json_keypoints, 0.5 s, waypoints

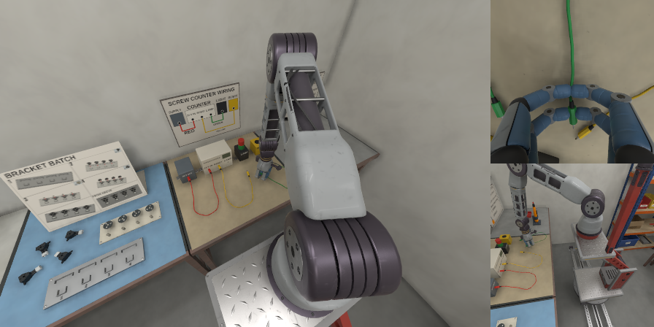R 644 -193 18, 0 0 -100, -53 85 0, 0, tips 19 -7 130, 18 4 130, -18 11 129, -18 -11 129. Base. Head -27 49. Camera 188 154 772, 59 -30 -75, -45 -89 0
{"arm": {"points": [644.5, -193.1, 138.0, 649.4, -201.4, 18.0, 638.7, -184.5, 18.1], "thumb": [18.8, -7.4, 129.8], "index": [18.4, 4.4, 129.6], "middle": [-18.4, 10.7, 128.7], "ring": [-18.4, -11.0, 128.8]}, "base": [0.0, 0.0, 0.000], "head": [-0.469, 0.852]}

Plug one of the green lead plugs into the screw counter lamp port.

{"arm": {"points": [696.3, -113.3, 178.7, 699.3, -122.9, 58.7, 693.1, -103.9, 58.7], "thumb": [18.7, 10.3, 115.3], "index": [18.4, -21.9, 107.3], "middle": [-18.4, -14.5, 110.3], "ring": [-18.4, 14.6, 109.2]}, "base": [0.0, 0.2, 0.000]}
